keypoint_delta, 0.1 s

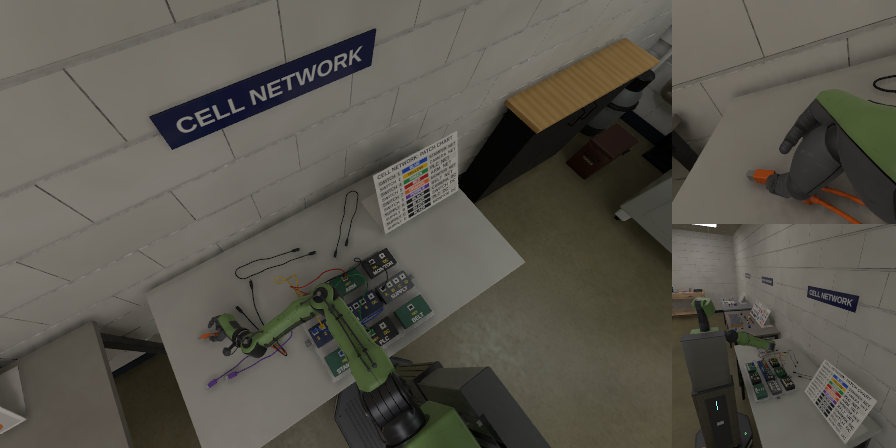R -429 1229 133, -75 63 -21, -29 -2 96, 16, tips 15 24 125, 15 68 126, 6 43 74, -10 40 66. Base. Camera 2116, 2 91 42, 100 -2 0

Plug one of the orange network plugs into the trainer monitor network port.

R486509496502500497501501497t500500500i500500500m500500500r500501499 B500500500
